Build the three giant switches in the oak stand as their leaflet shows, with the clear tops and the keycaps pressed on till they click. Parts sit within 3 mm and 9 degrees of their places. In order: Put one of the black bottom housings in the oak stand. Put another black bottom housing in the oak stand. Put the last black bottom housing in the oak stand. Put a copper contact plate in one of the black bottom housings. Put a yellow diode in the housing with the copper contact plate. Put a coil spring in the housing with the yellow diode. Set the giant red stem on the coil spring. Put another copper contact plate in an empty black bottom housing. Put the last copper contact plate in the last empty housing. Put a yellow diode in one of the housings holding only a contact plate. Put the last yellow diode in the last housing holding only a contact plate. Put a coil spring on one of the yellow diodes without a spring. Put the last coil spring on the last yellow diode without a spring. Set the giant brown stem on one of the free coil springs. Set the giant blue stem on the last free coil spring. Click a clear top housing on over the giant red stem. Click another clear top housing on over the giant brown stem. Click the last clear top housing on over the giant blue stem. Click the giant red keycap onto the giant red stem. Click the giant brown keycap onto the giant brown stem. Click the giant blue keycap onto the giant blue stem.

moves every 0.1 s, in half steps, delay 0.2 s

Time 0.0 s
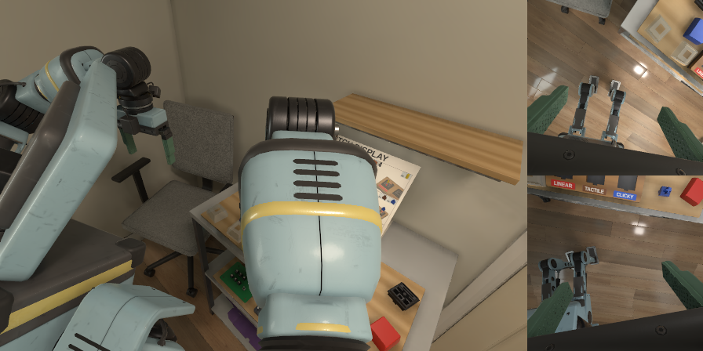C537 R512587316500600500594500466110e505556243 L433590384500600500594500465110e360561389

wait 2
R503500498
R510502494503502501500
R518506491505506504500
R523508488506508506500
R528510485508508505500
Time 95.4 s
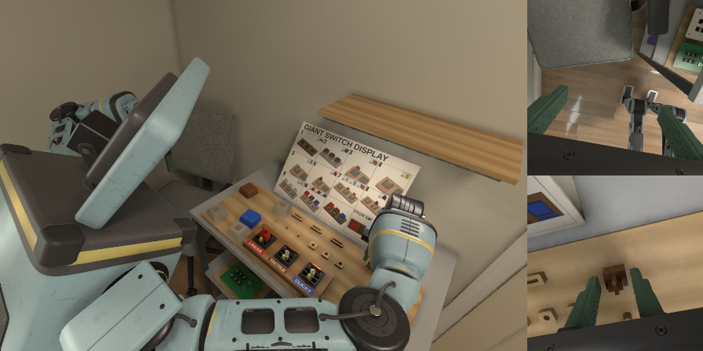C537 R588658355500600500574500433037e546602290 L411637444501600501573500432110e336600455

R500500500
hold
hold
R500498500
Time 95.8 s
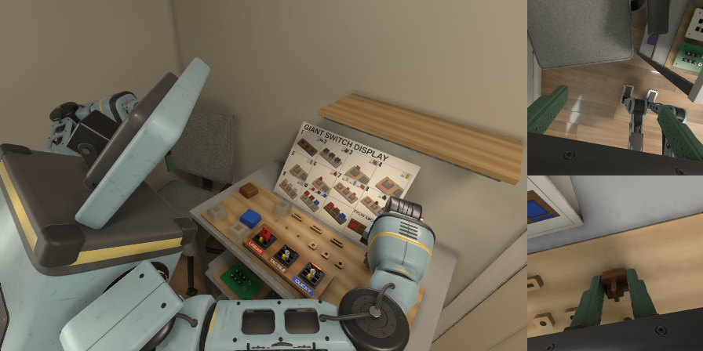C537 R588659355500600500574500433027e546603290 L411637444501600501573500432110e336600455

R500486500500500500495
R500468500
R498444501
R491428501
R463444501e495476484
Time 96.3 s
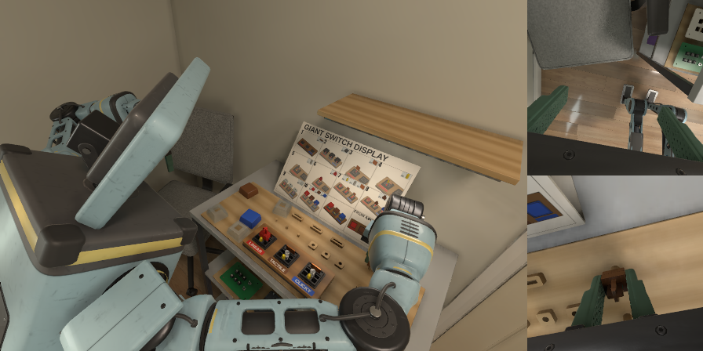C537 R588656355500600500574500433027e546602290 L411637444501600501573500432110e336600455

R430470505e495484468
R401490506e495492461
R381498509e496498467
R372502510e496498474
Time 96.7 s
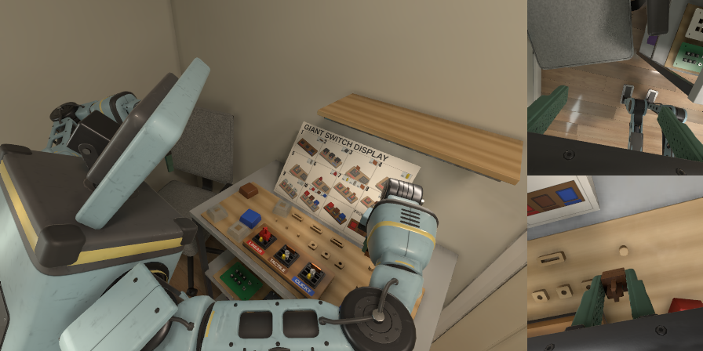C537 R581645355500600500574500433027e545598287 L411637444501600501573500432110e337600455

R368502510e497496483
R368500510e498492497
R371500511e499488505
R380500510
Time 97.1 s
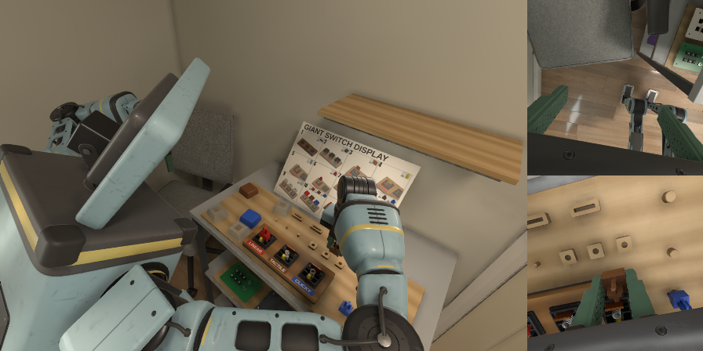C537 R554645357501600500574500433027e544597281 L411637444501600500573500432110e337600455

R395502508
R431506507
R467512504
R489510502
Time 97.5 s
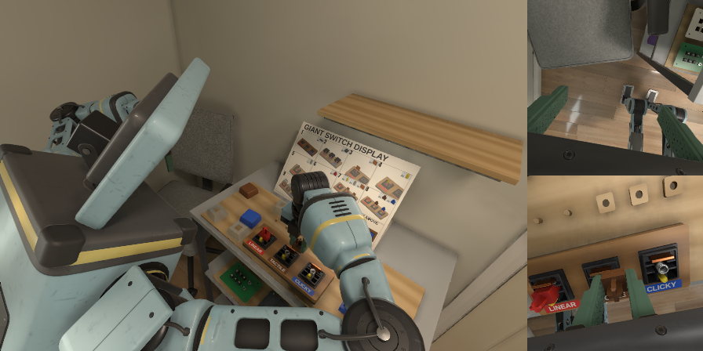C537 R529645359500600500574500433027e544595283 L411637444501600501573500432110e337600455

hold
hold
hold
hold
R500502500
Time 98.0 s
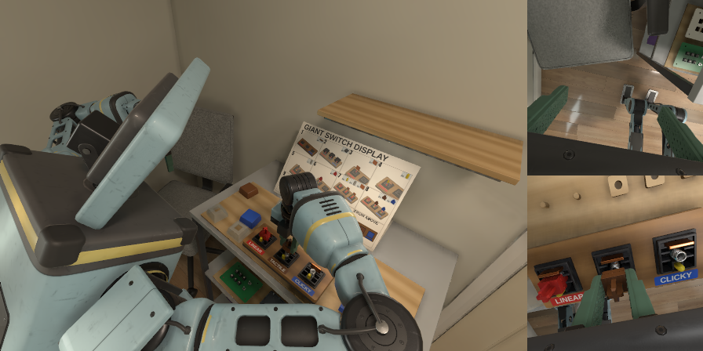C537 R525646360499600500574501433027e544595284 L411637444501600501573500432110e337600455

R500506500
R500510500
R500512500
R500512500
R500510500
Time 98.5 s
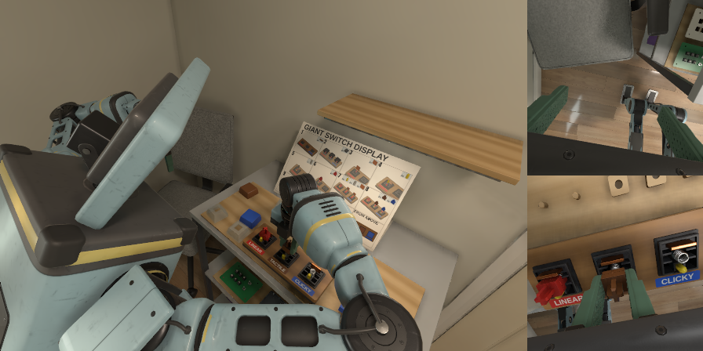C537 R525648360499600500574501433027e544595284 L411637444501600501573500432110e337600455

R500510500
R500510500
R500510500
R500510500
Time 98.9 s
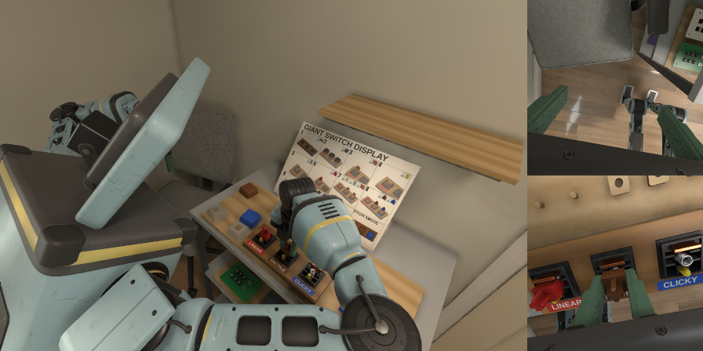C537 R525650360499600500574501433027e545596285 L411637444501600501573500432110e337600455

R500510500
hold
hold
hold
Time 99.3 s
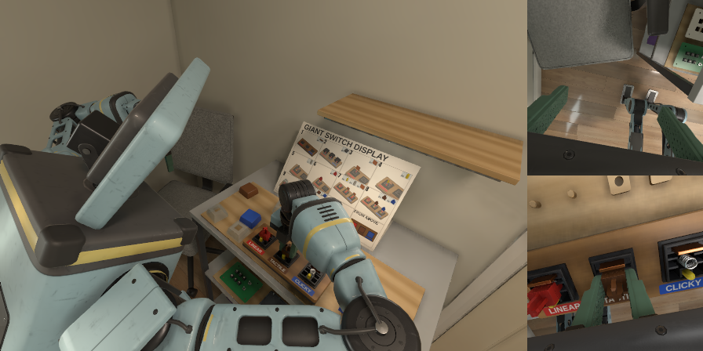C537 R525652360499600500574501433027e545597285 L411637444501600501573500432110e337600455

R500500500500500500510
R500500500500500500508
hold
hold
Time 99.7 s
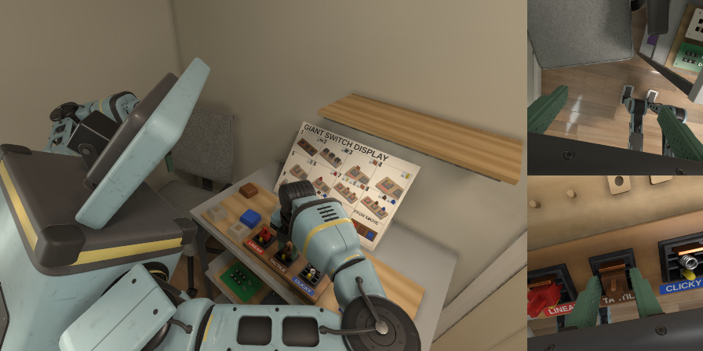C537 R525652360499600500574501433037e545597285 L411637444501600501573500432110e337600455

R500492500
R500478500
R500460500
R500444500
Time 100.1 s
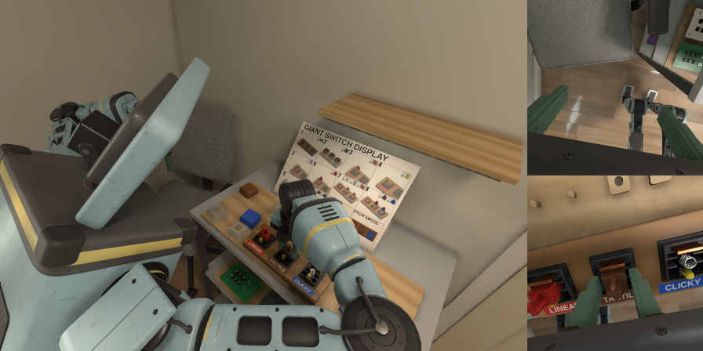C537 R525651360499600500574501433035e545597284 L411637444501600501573500432110e337600455

R508448490500500500503e493476492
R525472475
R548492452
R570500427
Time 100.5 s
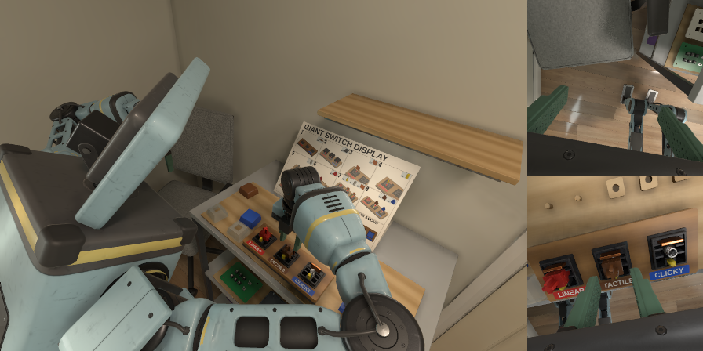C537 R526641358500600500574501433038e544593284 L411637444501600501573500432110e337600455

R584500411
R590500405
R588508406
R584522411
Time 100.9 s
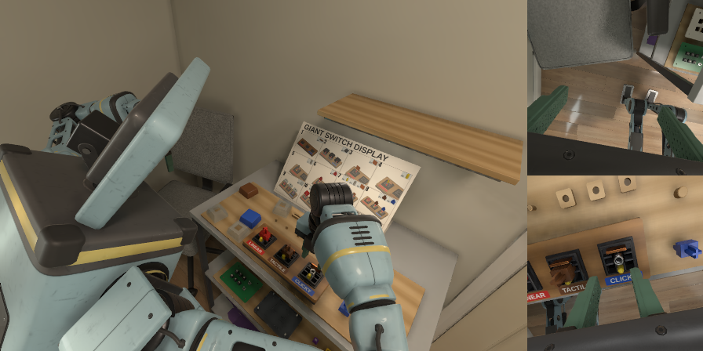C537 R542640342499600501574501433038e541598268 L411637444501600501573500432110e336600455

R570532427
R545534451
R523526477
R508512493
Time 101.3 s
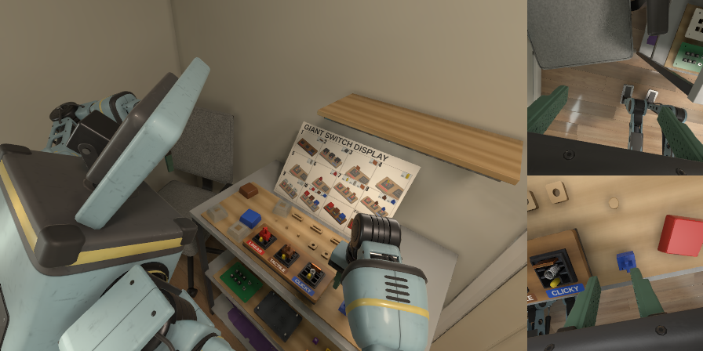C537 R558645325499600501574501433038e536606254 L411637444501600501573500432110e336600455

hold
hold
hold
R501502502
R501504502
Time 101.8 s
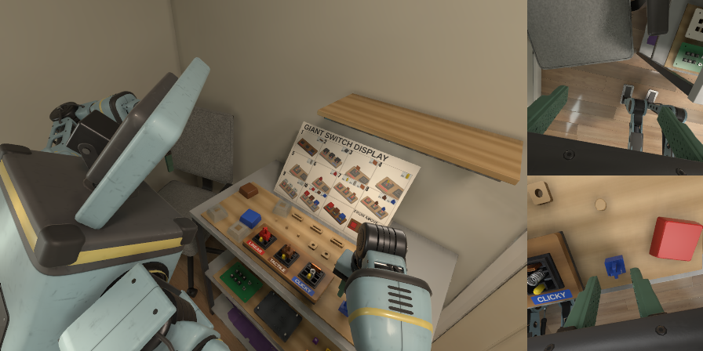C537 R560648323500600500574500433038e535607251 L411637444501600501573500432110e336600455

R500506500
R500506500
R500514500
R500522500
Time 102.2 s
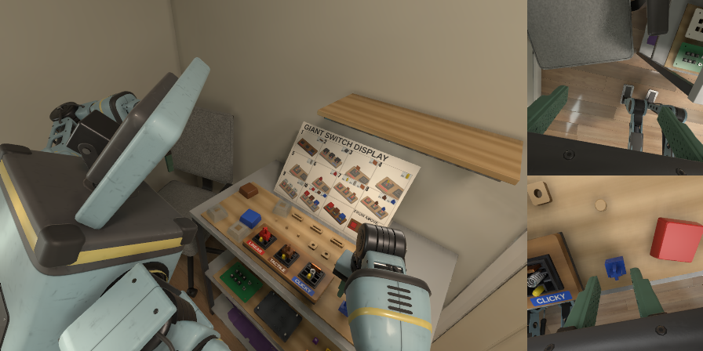C537 R560649324500600500574500433038e535607251 L411637444501600501573500432110e336600455

R500534500
R500540500
R500536500
R500526500
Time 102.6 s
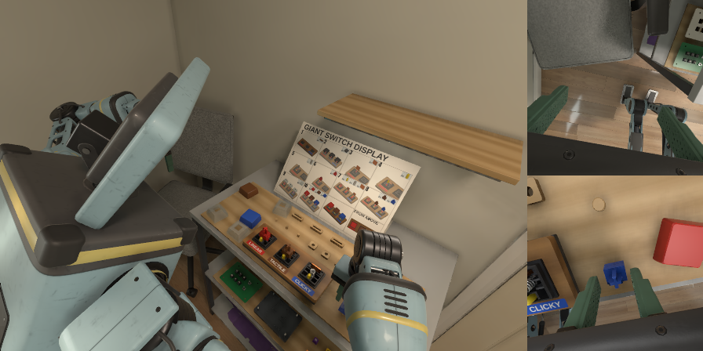C537 R560654324500600500574500433038e535608251 L411637444501600501573500432110e337600455

R500514500
hold
hold
R500500500500500500485
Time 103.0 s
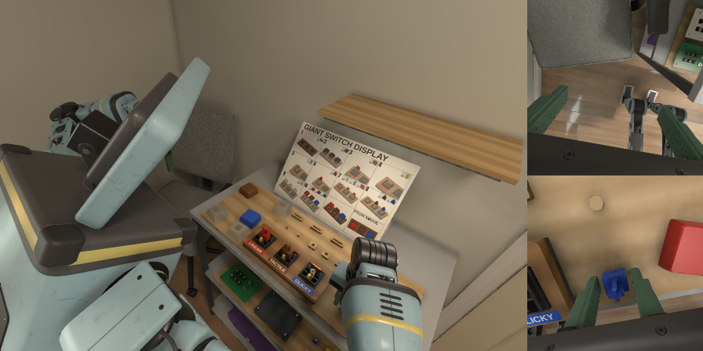C537 R560659324500600500574500433038e534609251 L411637444501600501573500432110e336600455

hold
hold
hold
R500498500
R500490500500500500495
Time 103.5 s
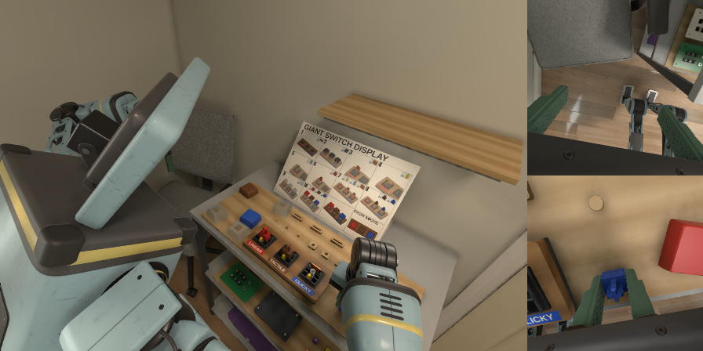C537 R560659324500600500574500433027e534609250 L411637444501600501573500432110e336600455

R500474500
R500450500
R498432504e503478510 Le499500498
R484442517
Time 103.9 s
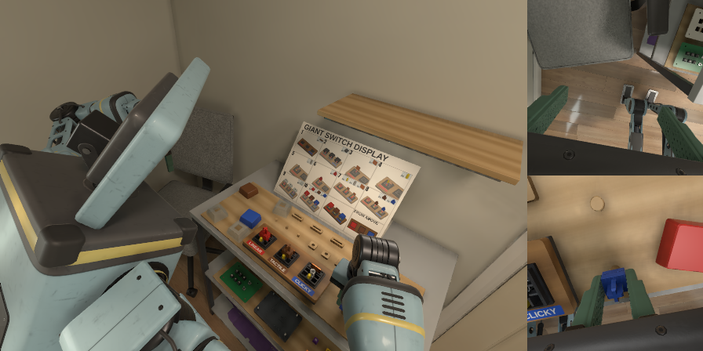C537 R560655323500600500574500433027e534609251 L411637444501600501573500432110e336600455

R470462535
R449486559
R435496577
R435500577
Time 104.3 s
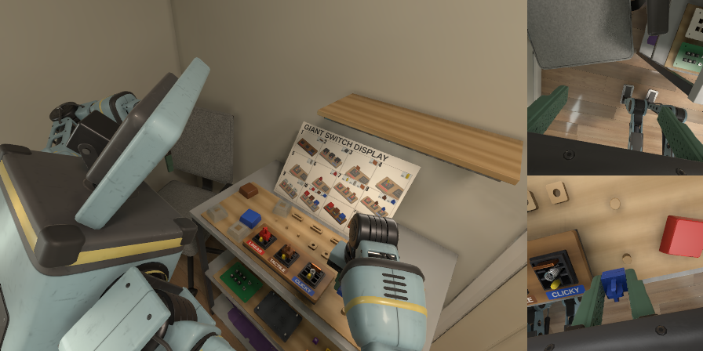C537 R555645329500600500574500433027e536605254 L411637444501600501573500432110e336600455

R445502567500500500500
R464506541e510482536
R483510518e504492514
R496508505e501502502
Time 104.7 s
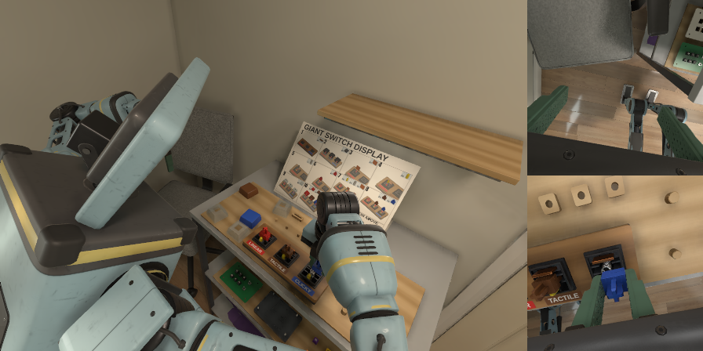C537 R542645344500600500574500433027e541601266 L411637444501600501573500432110e337600455

Re500502500
hold
R500498500
hold
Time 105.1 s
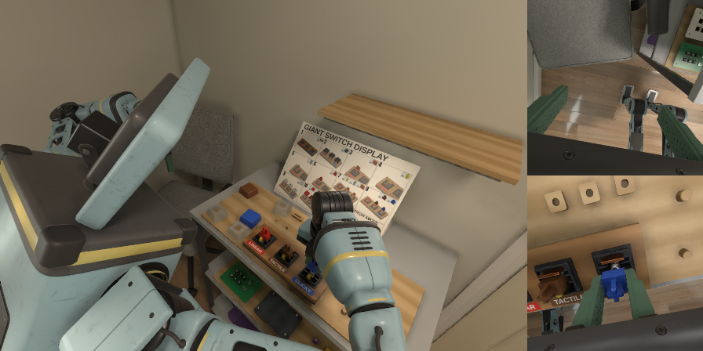C537 R541646345500600500574500433027e541600268 L411637444501600501573500432110e337600455

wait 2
R501502502
R501506502
R500508500
R500510500
R500510500
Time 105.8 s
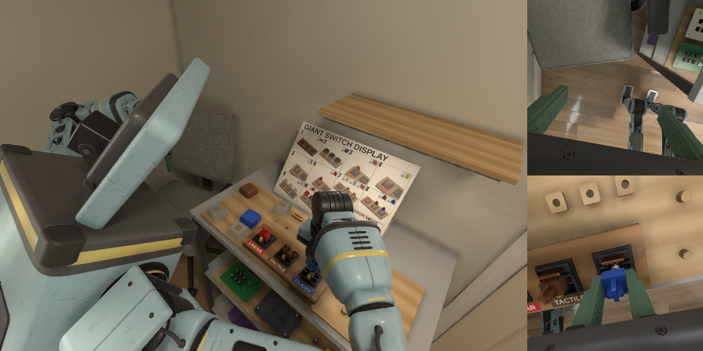C537 R541647345500600500574500433027e542600268 L411637444501600501573500432110e337600455

R500510500
R500510500
R500510500
R502510499
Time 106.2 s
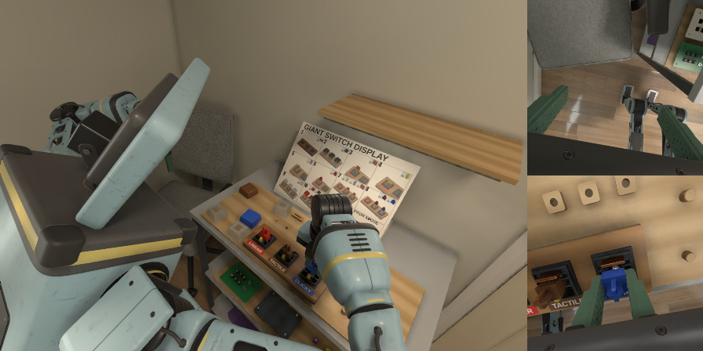C537 R541649345500600500574500433027e542601268 L411637444501600501573500432110e337600455

R502512499
R500512500
R500508500
hold
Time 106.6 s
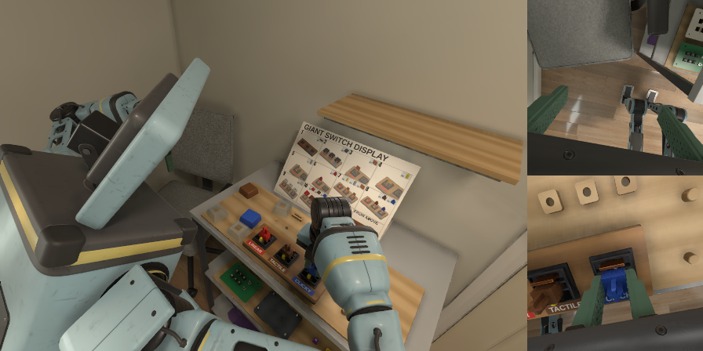C537 R541651345500600500574500433027e542601268 L411637444501600501573500432110e337600455

hold
R500500500500498500510
R500500500500498500508
hold
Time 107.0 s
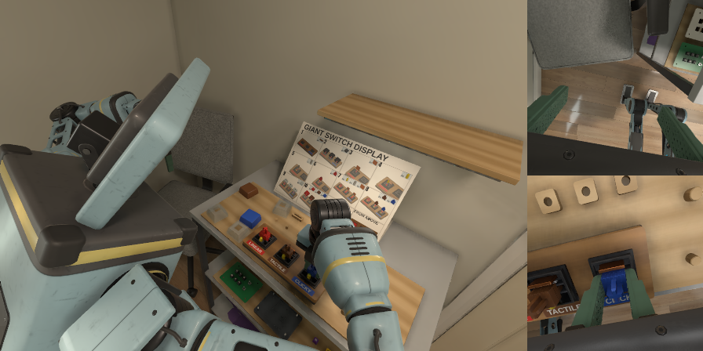C537 R541652345500600500574500433027e542602268 L411637444501600501573500432110e337600455

hold
R500498500
R500486500
R498470501
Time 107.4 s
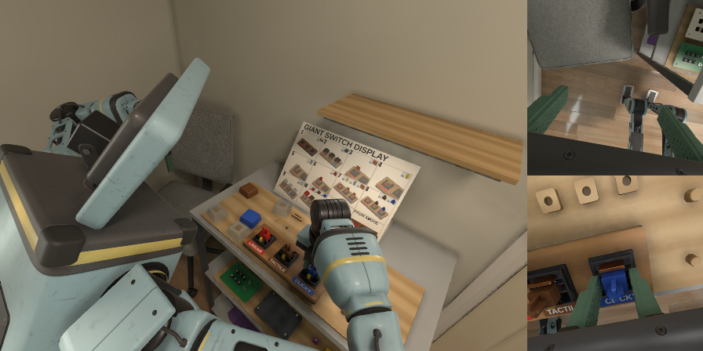C537 R541652345500600500575500434035e542602268 L411637444501600501573500432110e337600455

R498450501
R497442502500500500527
R482460513
R461484528e504476530
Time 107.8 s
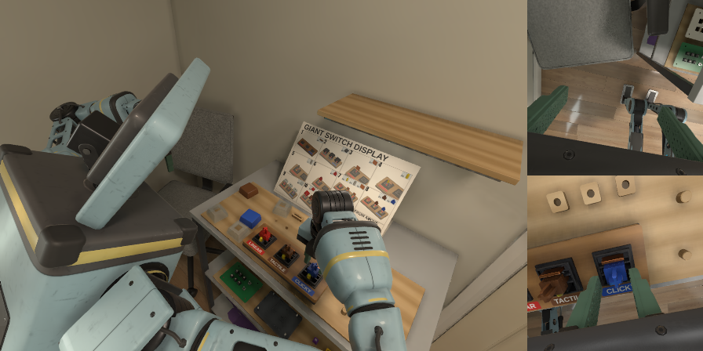C537 R541644345500600500575500434035e542600268 L411637444501600501573500432110e337600455

R432496551
R410498567500498500500
R399502576
R395502578501498502500e501466602
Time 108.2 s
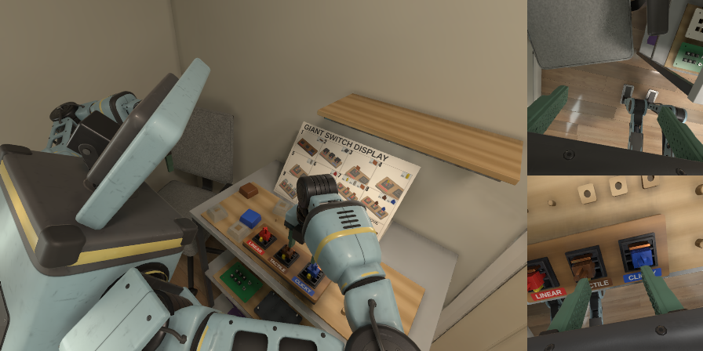C537 R531640353500600500575500434062e543595275 L411637444501600501573500432110e337600455

R394500576501496502500e492464610
R396498575e484468613
R397504577e478476614
R402512574503498501500e470482612
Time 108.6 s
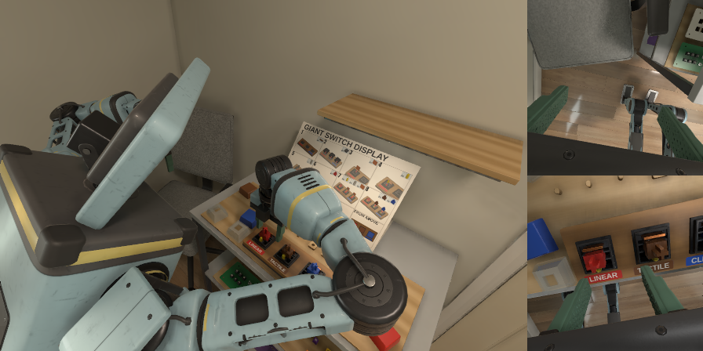C537 R508640369499600500576500435062e543588297 L411637444501600501573500432110e337600455

R423534558e474498591
R447556539
R475554520
R492538507
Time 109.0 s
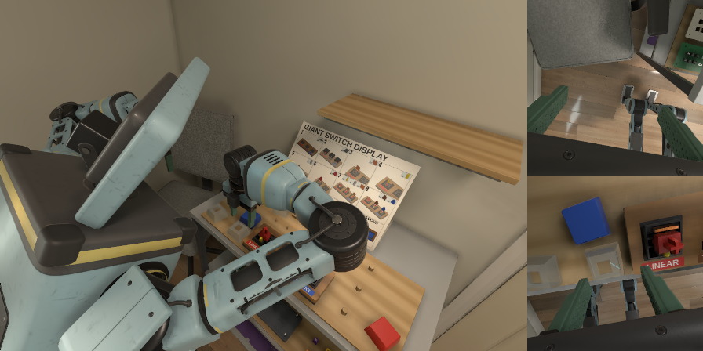C537 R489645383499600500577501436062e538585320 L411637444501600501573500432110e337599455

R500518500500498500500
hold
hold
R500510500
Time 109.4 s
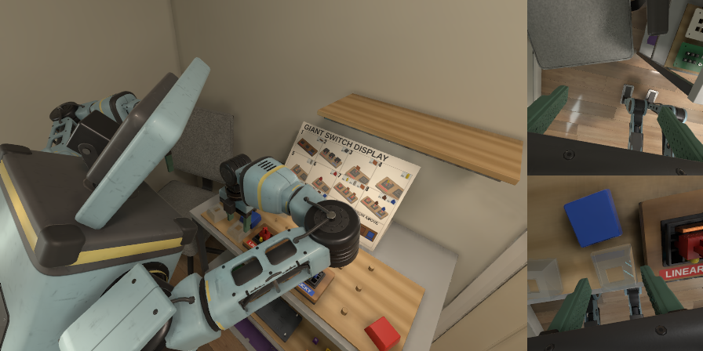C537 R487652385499600500577501437062e537589325 L411637444501600501573500432110e337600455

R500524500
R500536500
R502540499
R500534500
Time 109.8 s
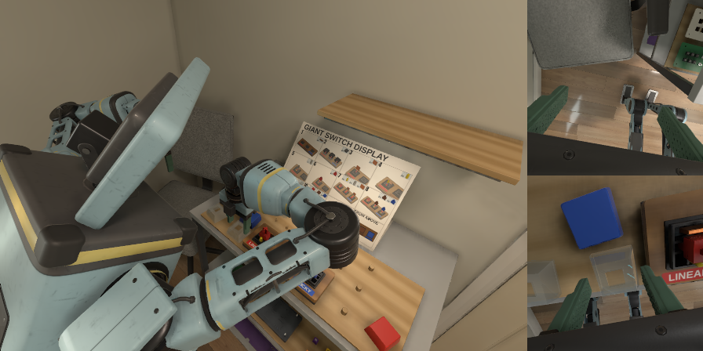C537 R487656385499600500577501437062e537590326 L411637444501600501573500432110e336600455

R500524500
R500514500
R500506500500500500483
hold
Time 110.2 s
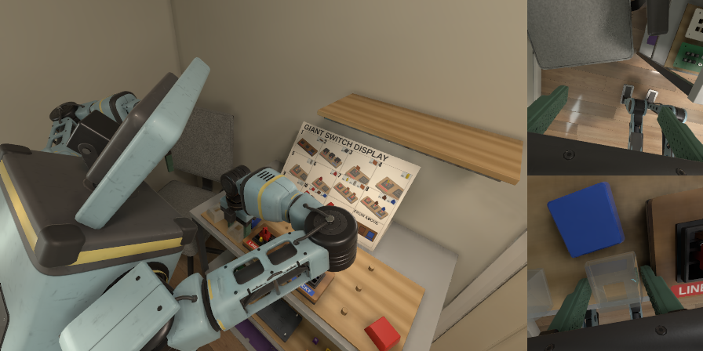C537 R487662384499600500577501437062e538594327 L411637444501600501573500432110e336600455

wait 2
R500498500
R500488500
R502474499e497480495
R503446498e495466489
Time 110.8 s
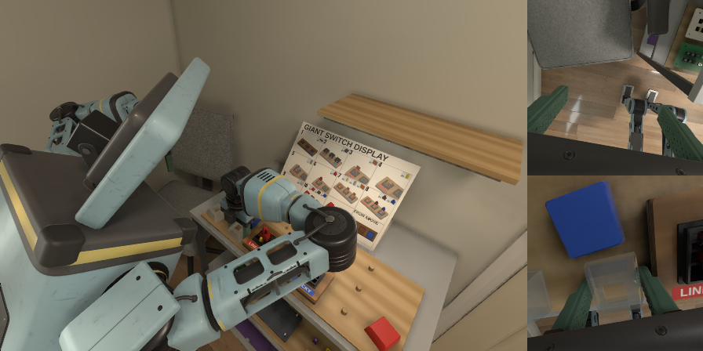C537 R487662385499600500577501437056e538594327 L411637444501600501573500432110e336600455

R510420494500502500500e496460479
R535412481e507466454
R563422469500504500500e516474430
R583450459498506501500e521492419
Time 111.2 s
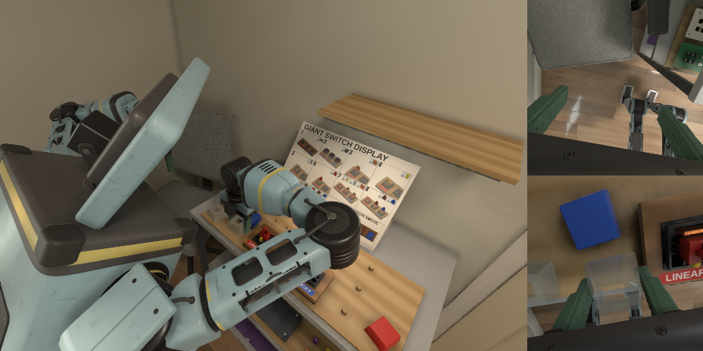C537 R488652384499600501577501436056e537588324 L411637444501600500573500432110e336600455

R585482460498506501500e521510424
R564518470e517522447
R535542484499502498500e513524471
R513544494
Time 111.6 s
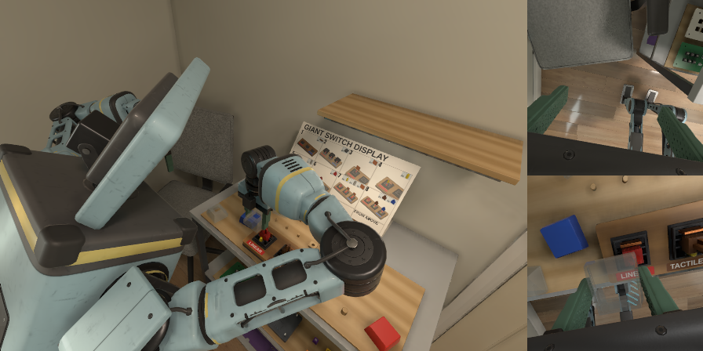C537 R504640376498600501575502434056e541586308 L411637444501600501573500432110e336600455

R503532501
R500516500
hold
hold
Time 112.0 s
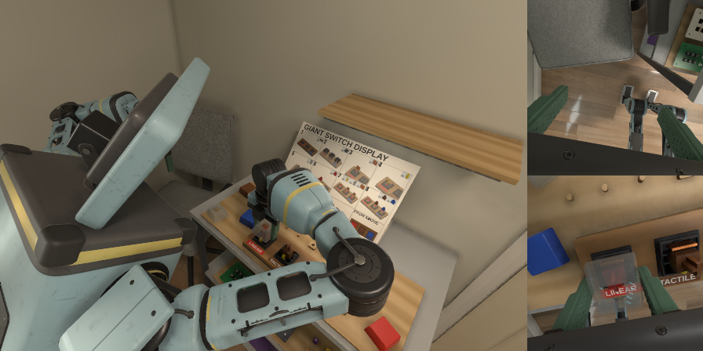C537 R508648374499600500574501433056e543591305 L411637444501600501573500432110e336600455

hold
R498502501
R498506501
R500512500
R500516500
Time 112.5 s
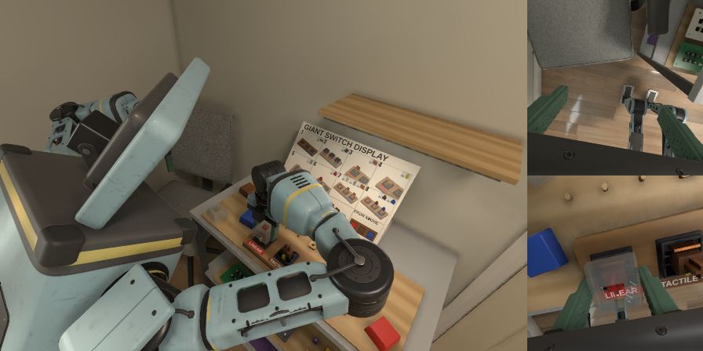C537 R508649374499600500574501433056e543591305 L411637444501600501573500432110e336600455

R501518502
R501520502
R500520500
R500518500
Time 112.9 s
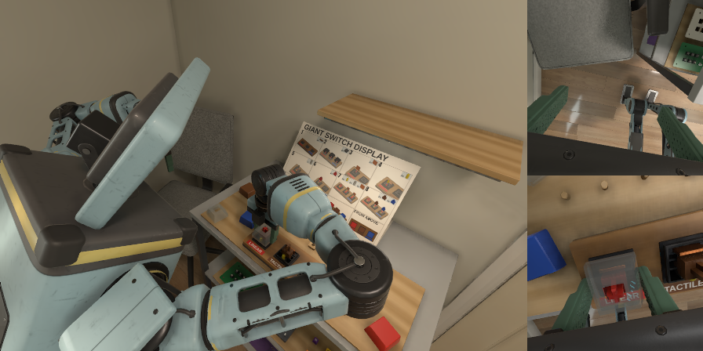C537 R508653375499600500574501433056e543593305 L411637444501600501573500432110e336600455

R500520500
R500526500
R500534500
R500540500
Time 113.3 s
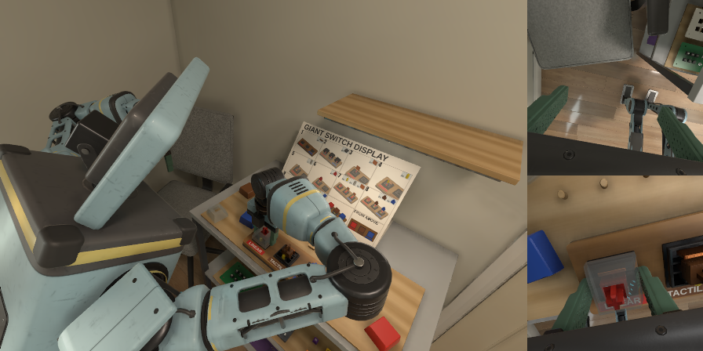C537 R508655374500600501574501433056e544594306 L411637444501600501573500432110e336600455

R500540500
R500538500
R500526500
R500514500e500498500
